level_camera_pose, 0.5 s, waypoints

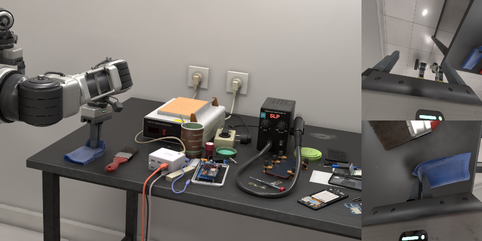R -234 670 1743, -4 99 -9, -40 -10 -91, 6. L -529 516 1810, 0 100 0, 94 0 -34, 110. Camera 1447, 2 32 95, 100 -5 0
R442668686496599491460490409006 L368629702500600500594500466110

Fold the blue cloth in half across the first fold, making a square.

R437657673509598520461522411004
